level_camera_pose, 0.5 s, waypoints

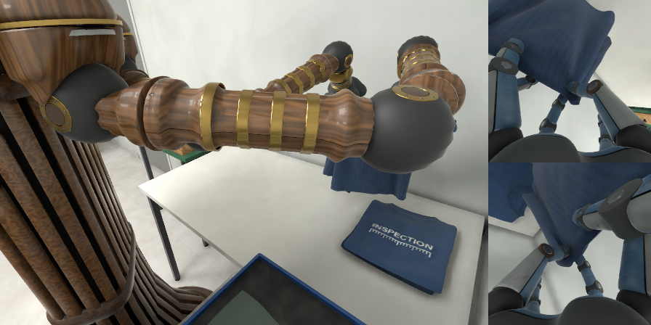R 521 296 772, 39 78 48, 54 -62 57, 3, tips 0 -6 177, 115 0 177, 5 17 178, -116 0 177. L 355 296 855, 38 78 49, -53 62 -57, 4, tips 0 8 177, 116 0 177, -4 -16 180, -115 0 177. Base. Camera 694, -4 47 88, 100 8 0
R630574443539578548554438557003t500500500i500500500m500500500r500500500 L589574464538578549447562443004t500500500i500500500m500500500r500500500 B500500500

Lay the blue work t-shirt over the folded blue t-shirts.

R646574436549576542560435548000t500520486m496469478r499500500 L608574462549576542442565451000t500480486i501500499m503535475r499500500
